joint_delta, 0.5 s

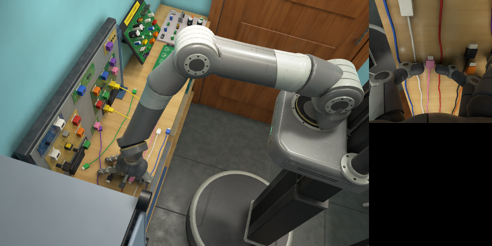R joints -15 74 10 89 -39 21 46, 566 207 804, 3 0 -100, 100 -4 3, 22, tips 0 -25 157, 30 122 159, 0 20 159, -30 120 161. Torso joints 986. Base. Camera 342 651 1946, 8 -56 -83, -95 -31 11

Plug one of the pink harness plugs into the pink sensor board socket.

R498504498497500497503496t500502500i500502499m500497501r500504495 B500500500
